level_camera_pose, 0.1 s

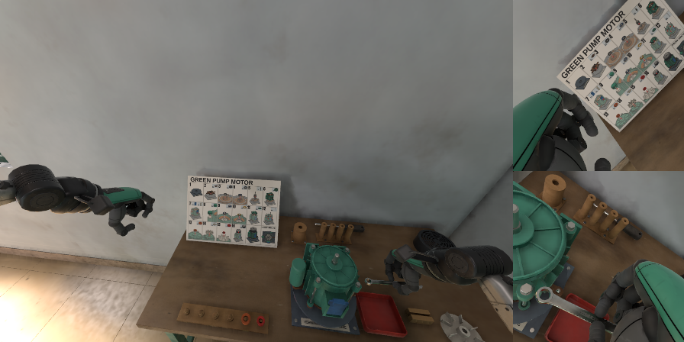R 358 522 250, -12 97 -21, 13 22 97, 0, tips 17 35 106, 19 55 108, 7 44 65, -10 42 57, -22 41 52. L -305 384 334, 0 100 0, -32 0 -95, 15, tips 17 -26 106, 18 -68 108, 6 -44 74, -10 -40 66, -21 -39 59. Base. Camera 755, 0 55 83, 100 0 0
R589631312488597479513522597000t500500500i500500500m500500500r500500500l500500500 L424596333500600500468500405015t500500500i500500500m500500500r500500500l500500500 B500500500

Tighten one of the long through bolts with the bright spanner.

R589631312487599489515513598000t501504497i500497498r500499500 L424596334500600500468500405015t500500501
